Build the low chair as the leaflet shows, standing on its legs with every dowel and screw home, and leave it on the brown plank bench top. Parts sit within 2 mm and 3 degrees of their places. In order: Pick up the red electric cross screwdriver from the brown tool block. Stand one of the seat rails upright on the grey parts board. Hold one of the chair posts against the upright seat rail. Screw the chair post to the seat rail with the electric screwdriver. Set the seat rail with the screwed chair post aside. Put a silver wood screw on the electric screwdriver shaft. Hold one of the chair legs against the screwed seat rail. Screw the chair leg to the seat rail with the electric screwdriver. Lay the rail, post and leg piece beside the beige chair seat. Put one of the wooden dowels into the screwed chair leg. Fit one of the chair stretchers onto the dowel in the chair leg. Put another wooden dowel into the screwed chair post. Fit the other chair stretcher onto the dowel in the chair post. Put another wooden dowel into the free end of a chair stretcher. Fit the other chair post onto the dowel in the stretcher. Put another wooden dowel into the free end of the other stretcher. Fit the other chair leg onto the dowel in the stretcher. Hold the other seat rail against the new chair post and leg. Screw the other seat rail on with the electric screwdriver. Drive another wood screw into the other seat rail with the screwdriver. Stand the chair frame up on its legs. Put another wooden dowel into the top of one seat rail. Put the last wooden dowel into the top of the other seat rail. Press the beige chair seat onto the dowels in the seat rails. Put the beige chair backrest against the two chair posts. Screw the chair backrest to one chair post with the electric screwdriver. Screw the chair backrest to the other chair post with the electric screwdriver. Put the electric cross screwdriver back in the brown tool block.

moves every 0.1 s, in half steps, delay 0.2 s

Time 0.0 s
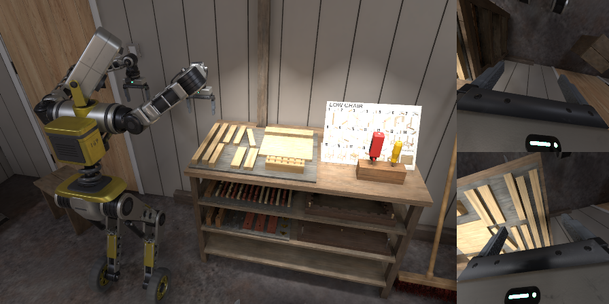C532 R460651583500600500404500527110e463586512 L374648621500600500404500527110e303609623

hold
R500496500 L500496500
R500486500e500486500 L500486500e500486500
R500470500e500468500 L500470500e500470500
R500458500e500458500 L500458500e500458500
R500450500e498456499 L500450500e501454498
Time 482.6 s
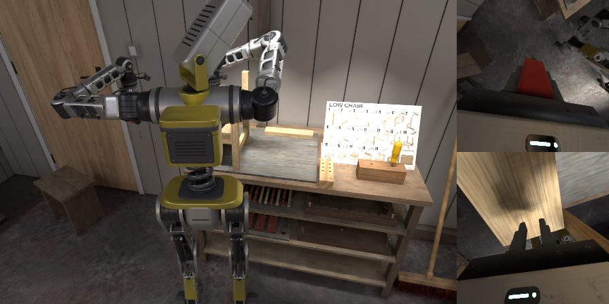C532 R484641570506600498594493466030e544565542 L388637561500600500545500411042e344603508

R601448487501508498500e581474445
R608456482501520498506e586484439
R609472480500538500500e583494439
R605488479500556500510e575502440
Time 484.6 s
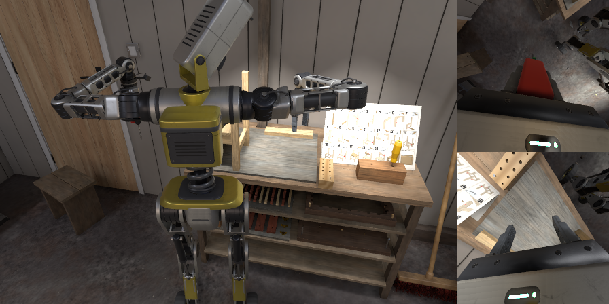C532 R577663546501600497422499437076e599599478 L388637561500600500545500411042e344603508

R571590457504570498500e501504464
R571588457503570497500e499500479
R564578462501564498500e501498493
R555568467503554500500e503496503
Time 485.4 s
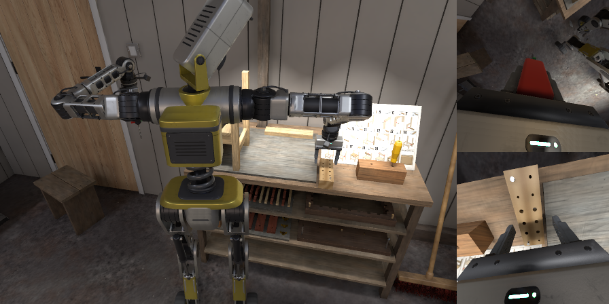C532 R603696530500600500403500523076e599600471 L388637561500600500545500411042e344603508

R500502500
hold
hold
hold
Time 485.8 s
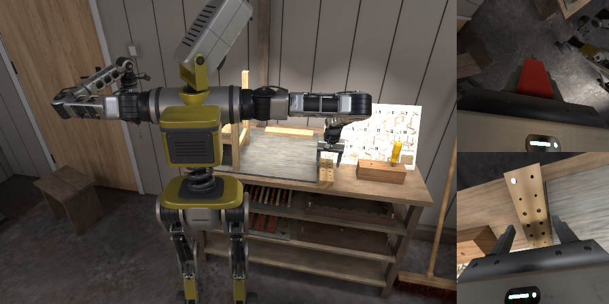C532 R604697529500600500403500526076e599600471 L388637561500600500545500411042e344603508

R498510499
R498520499
R498528499
R498530499
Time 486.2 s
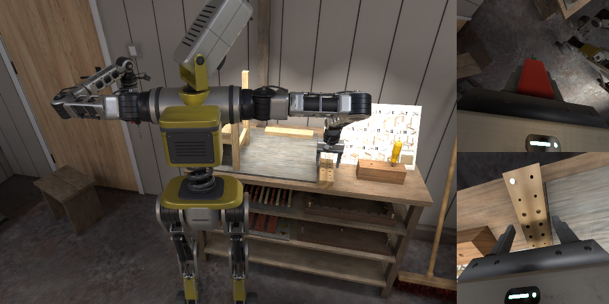C532 R604700529500600500403500526076e599600472 L388637561500600500545500411042e344603508

R498528499499500502500
R500524500
R500522500
R500518500
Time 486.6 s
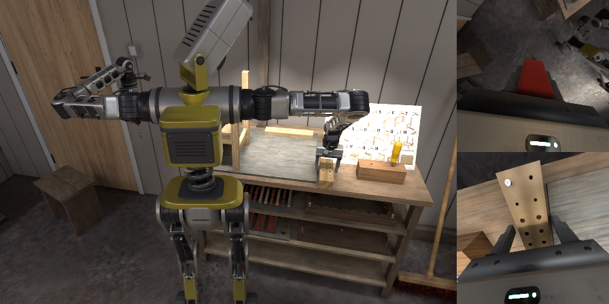C532 R604706529500600500403500526076e599600478 L388637561500600500545500411042e344603508

hold
R500502500
R500500500
R500500500500500500460
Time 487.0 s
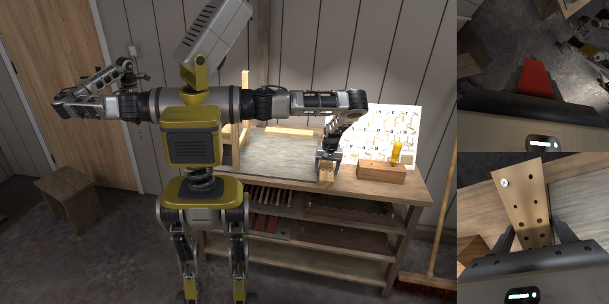C532 R604708529500600500403500526076e599601480 L388637561500600500545500411042e344603508

R500500500500500500460
R500500500500500500460
R500500500500500500490
R500500500500500500490
R500500500501500498490
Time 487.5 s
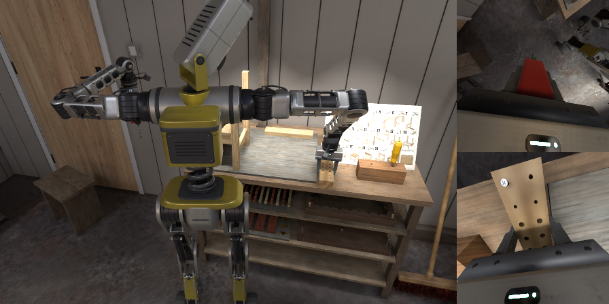C532 R604708529500600500403500526060e599601480 L388637561500600500545500411042e344603508

hold
hold
hold
hold
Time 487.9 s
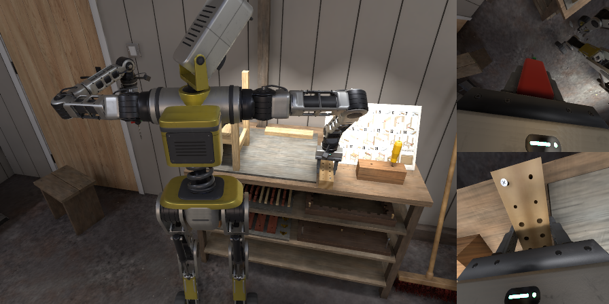C532 R604708529500600500403500526060e599601480 L388637561500600500545500411042e344603508

hold
R500490500
R500478500
R500470500
R499468502
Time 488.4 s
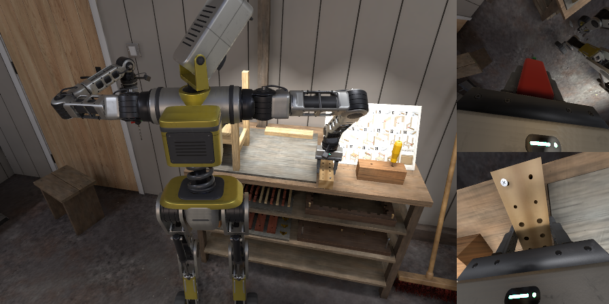C532 R604706529500600500403500526060e599600477 L388637561500600500545500411042e344603508

R495472503500506500500
R489480504499512502500
R479488506499522502500
R468494510500530500500
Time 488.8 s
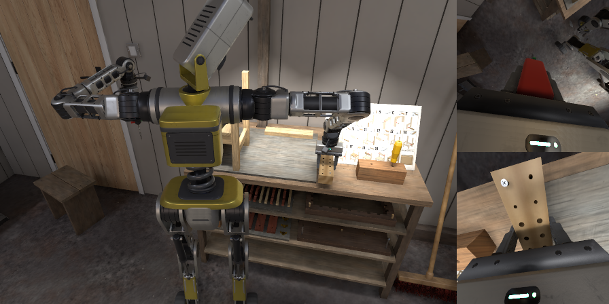C532 R602701529500600500405500530060e599600474 L388637561500600500545500411042e344603508

R457498514500540500500
R449500518500550500500
R446498518500552500500
R446498518502552501500
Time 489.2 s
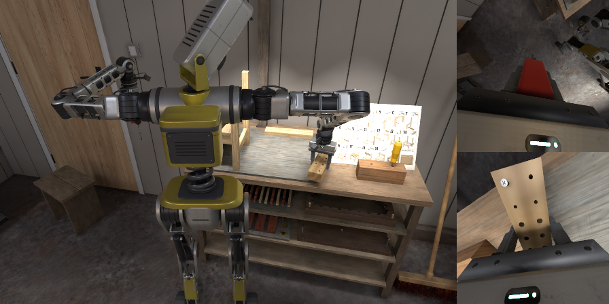C532 R593700533500600500418500558060e599600477 L388637561500600500545500411042e344603508

R446498518502554501500
R446498518500554500500
R446498518499554502500
R448498520500554503500
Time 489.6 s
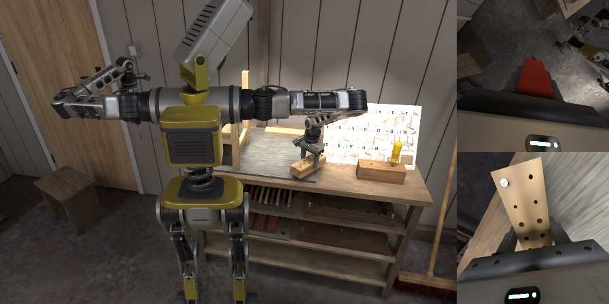C532 R582700537500600500448500585060e599601482 L388637561500600500545500411042e344603508

R448496520500554500500
R446498518500554500500
R446498518500554500500
R449498518502550501500
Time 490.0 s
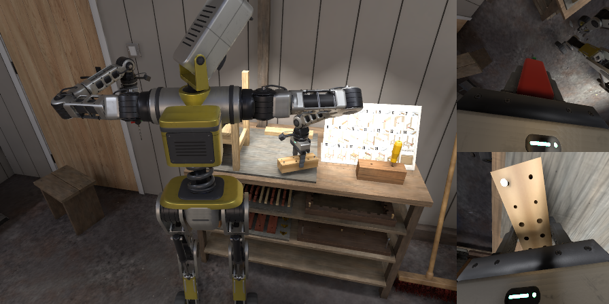C532 R570700541499600500487500599060e598602490 L388637561500600500545500411042e344603508

R457498514502542501500
R468498510500532500500
R479502506500522500500
R486508504500512500500
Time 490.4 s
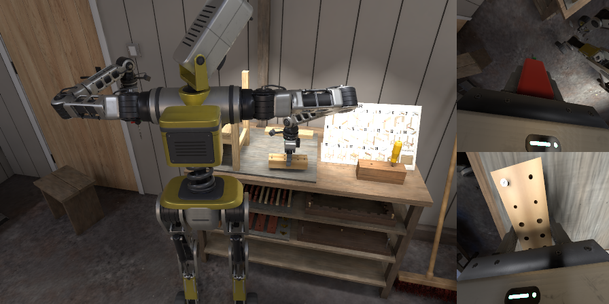C532 R561700544499600500519500598060e596604497 L388637561500600500545500411042e344603508

R495514503500506500500
R499516502
R501516498
R501512498
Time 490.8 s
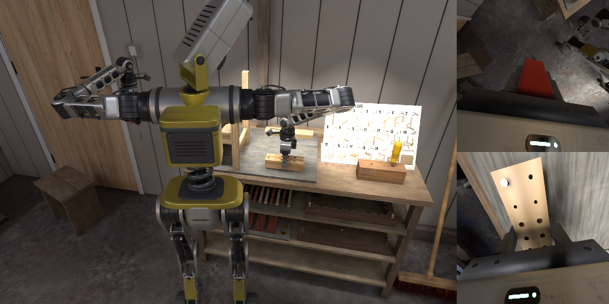C532 R559703545499600500525500597060e595605499 L388637561500600500545500411042e344603508

R498506499
hold
hold
hold
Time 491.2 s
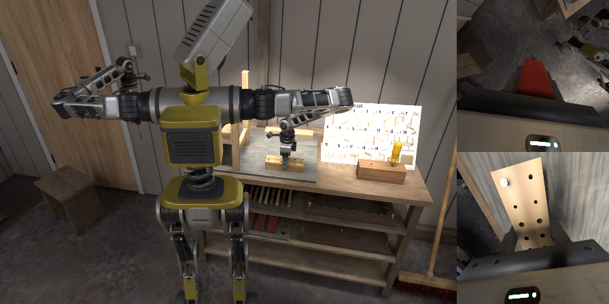C532 R559705545499600500525500597060e595606500 L388637561500600500545500411042e344603508

R500500500
R500504500500500500516
hold
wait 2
R501498498
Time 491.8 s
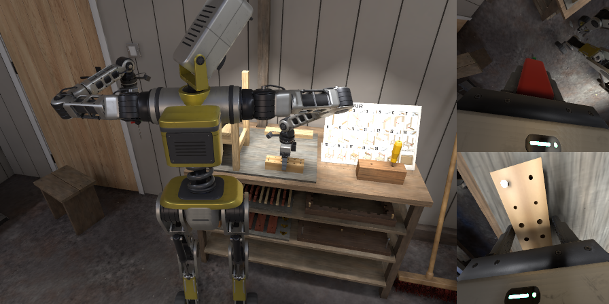C532 R559706545499600500525500597076e595606501 L388637561500600500545500411042e344603508

R501486498
R502472501
R503462500
R506454499500500500504
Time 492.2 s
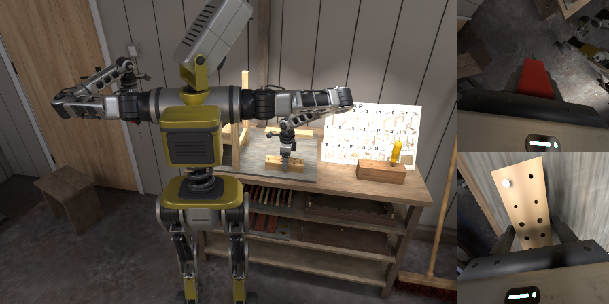C532 R559703545499600500525500597076e596605499 L388637561500600500545500411042e344603508

R516454500
R530462498500500500504
R547468497
R561472495500500500507
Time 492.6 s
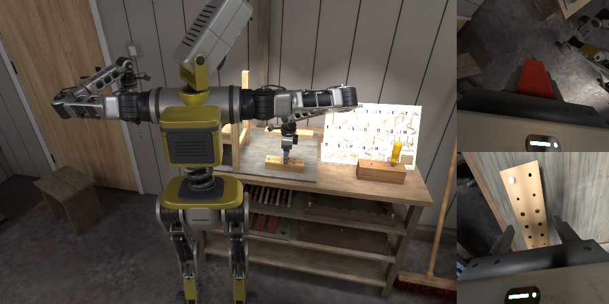C532 R562694545500600501525499597084e598602492 L388637561500600500545500411042e344603508

R575468497
R585464494500500500507
R588464494
R580468493
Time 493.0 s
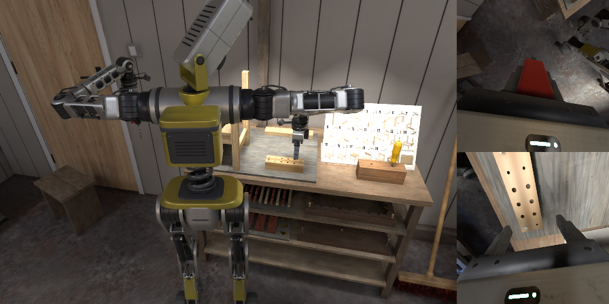C532 R576687544499600501525499597098e599600481 L388637561500600500545500411042e344603508

R559476497
R538484498
R518492500498502499500
R506498499498502499503
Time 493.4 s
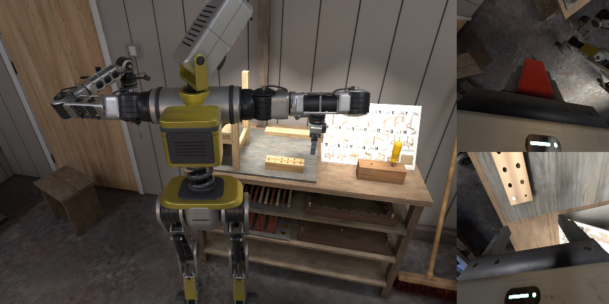C532 R591681543499600501525499597098e599598475 L388637561500600500545500411042e344603508

R500500500500500500500
hold
hold
hold
B499500504
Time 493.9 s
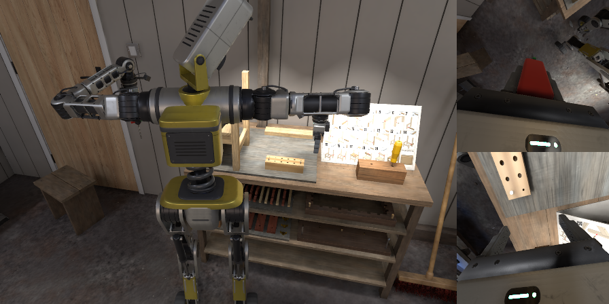C532 R593680542499600500525500597101e599598475 L388637561500600500545500411042e344603508

B499500516
R500500500 B500500533
R497500503 L498498499 B501500548
B500500558
L498498499 B500500564
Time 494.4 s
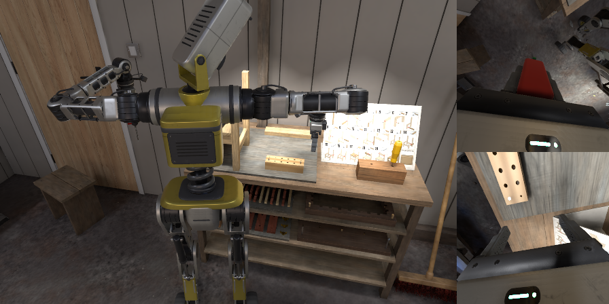C532 R587680551499600500518500598101e598598487 L382637555500600500552500414042e341603496

B500500565
B500500561
B500500552
B500500539
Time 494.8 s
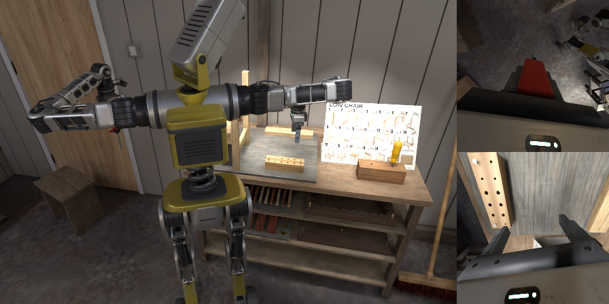C532 R568680572499600500499500600101e592599512 L367637536500600500567500426042e337603471

B500500523
L502498501
R504500498
L502498501
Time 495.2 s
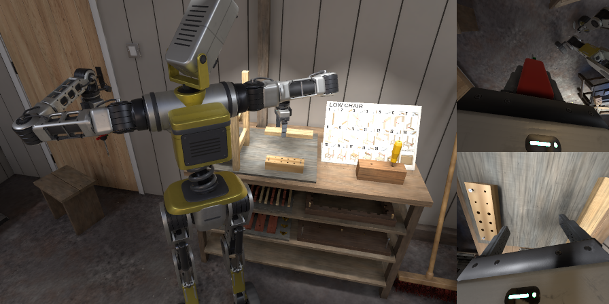C532 R557680582499600500489500599101e588599522 L360637525500600500574500433042e338603460

R500500500
hold
hold
hold
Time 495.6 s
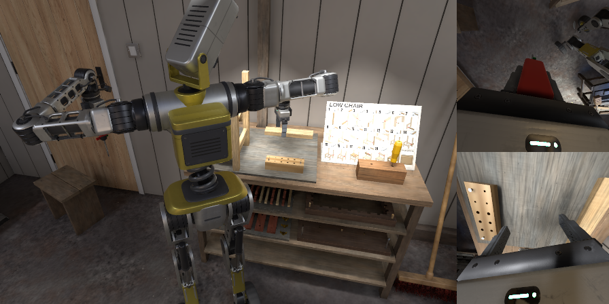C532 R558680582499600500489500599101e588598521 L360637526500600500574500433042e338603461

hold
R503500503501498498500
R508502509505496497500
R513502519508496494500
R519502524509494492500
R523502532512490489500
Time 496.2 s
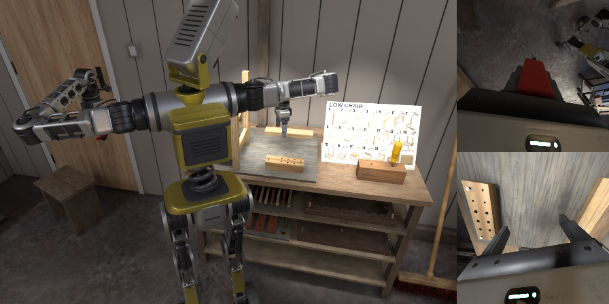C532 R559680584502600504487497599101e588599522 L360637526500600500574500433042e338603461

R530502540517486485500
R536500547520482482500
R540496553520480478500
R539490560523476475500
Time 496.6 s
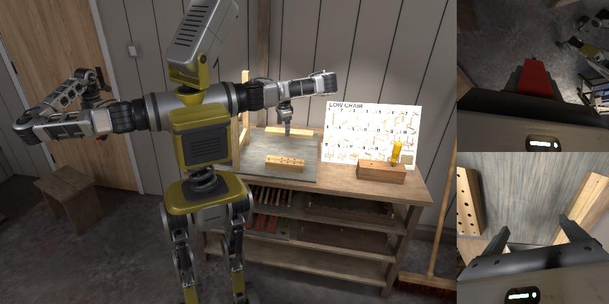C532 R565681591510599514478489597101e587599523 L360637526500600500574500433042e338603461

R542486565526474472500
R541482570525470469500
R539476573525466466500
R536470576526462465500
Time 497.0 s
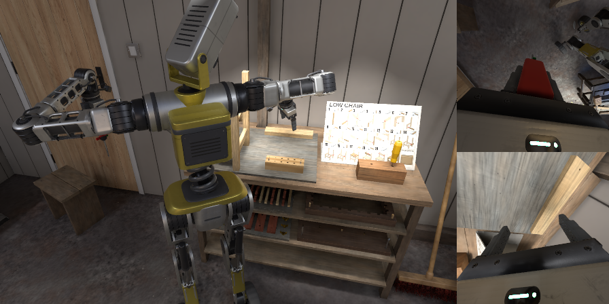C532 R574678605524591534457479588101e586599526 L360637526500600500574500433042e338603461

R531466576524458461500
R523462576523456456500
R513458575522454454500
R503456572522450451500
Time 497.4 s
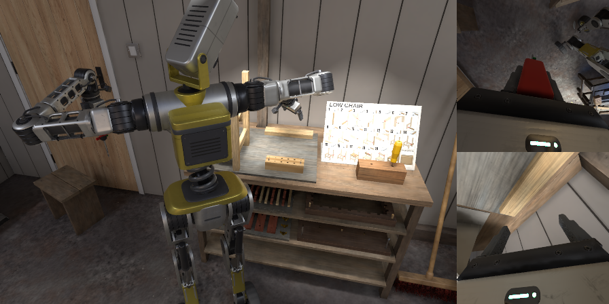C532 R581671622534574558427482566101e585600529 L360637526500600500574500433042e338603461

R494456567517448447500
R484460564514446445500
R475466557512444440500
R465472549509444438500
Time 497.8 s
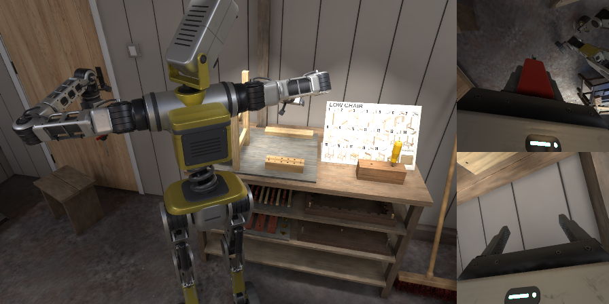C532 R581662637531551580405508532101e583601532 L360637526500600500574500433042e338603461

R460482540506444438500
R456492531502444437500
R454504525500444433500e488500521
R458516517497446431500e488500518
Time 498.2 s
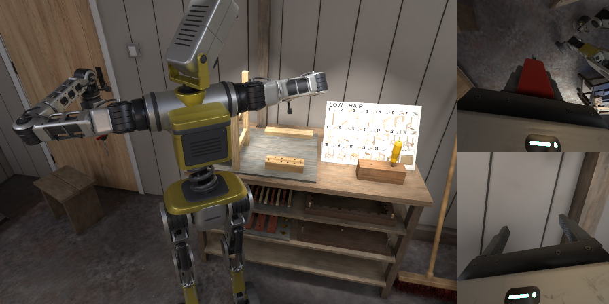C532 R573657648513535593414551492101e581603536 L360637526500600500574500433042e338603461

R461524510494448431500
R467536502492450431500
R474542497490452433500
R485546493489454434500
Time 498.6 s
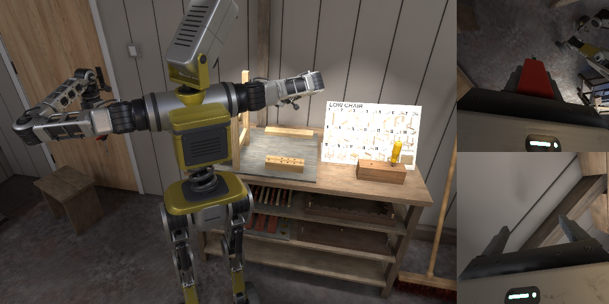C532 R564661651493537593462585463101e578604539 L360637526500600500574500433042e338603461

R495552491487458433500
R506552487487460433500
R511548486486462437500
R523548485487468440500e490506512
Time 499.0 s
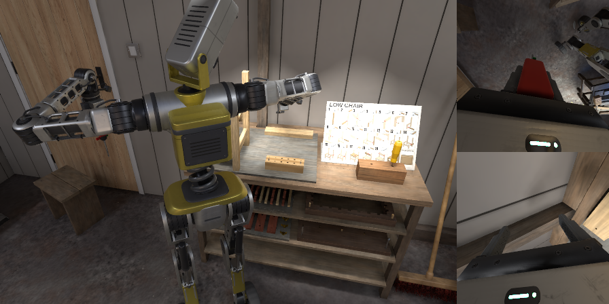C532 R561672649485552584522585452101e576606542 L360637526500600500574500433042e338603461

R527542489487470443500e490508510
R536540488485470442500e491510508
R537532489487474446500e492506506
R537526489488478451500
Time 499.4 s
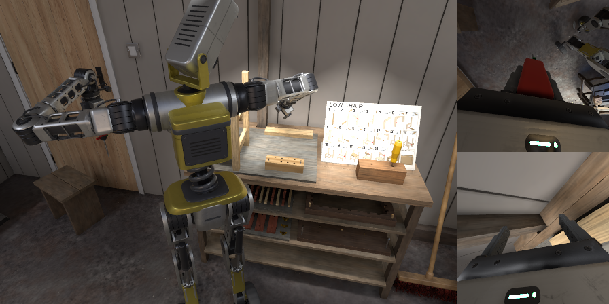C532 R566682646492566575568559456101e574607545 L360637526500600500574500433042e338603461

R536520493488482457500
R535516495490484461500
R531512494492486465500
R529508496493488471500
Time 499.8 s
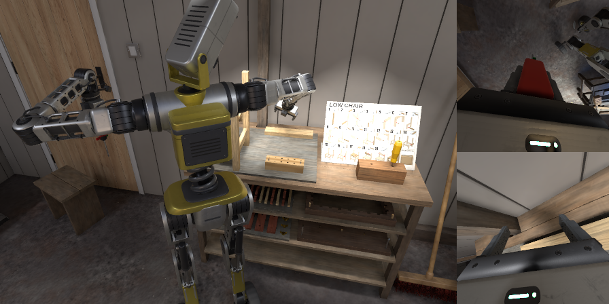C532 R574688644505573568590526465101e572608547 L360637526500600500574500433042e338603461

R524506496493490477500
R518504497495494483500
R514500499497496487500
R508500499
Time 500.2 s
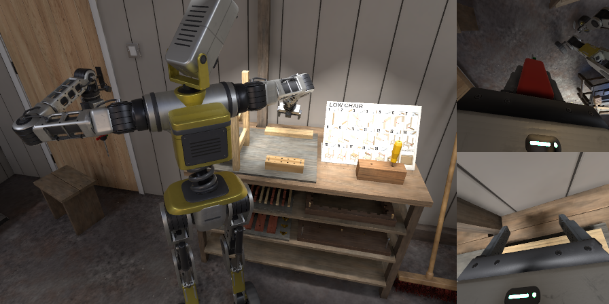C532 R580689643515574565596505473101e571608548 L360637526500600500574500433042e338603461

R502500501500500497500
hold
hold
hold
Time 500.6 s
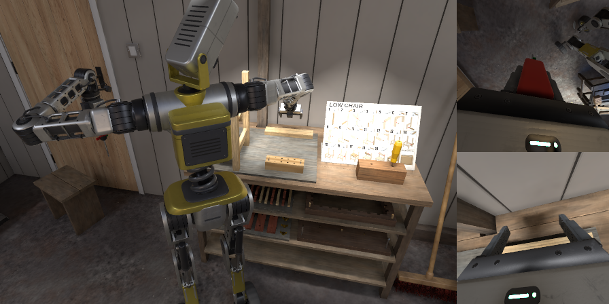C532 R582689643518574565597500474101e571608548 L360637526500600500574500433042e338603461

R500516500
R501532498
R501544498
R500550500
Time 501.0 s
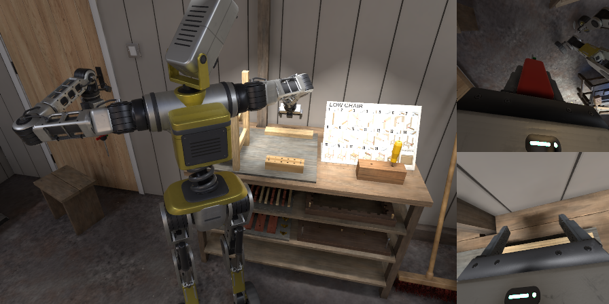C532 R581692643517574565597500474101e569610549 L360637526500600500574500433042e338603461

R500550500500498500500
R500544500
R500532497
R499520494
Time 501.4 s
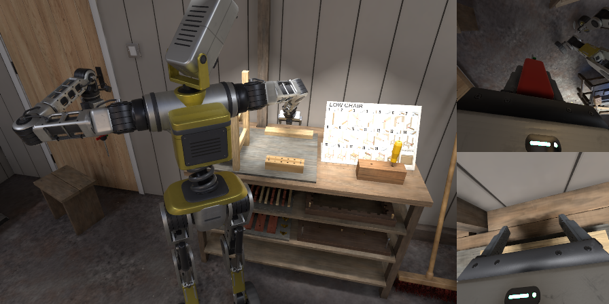C532 R582702643517574565597500475101e564617552 L360637526500600500574500433042e338603461

R499512492
R497510485
R496506476
R494502469497500500500
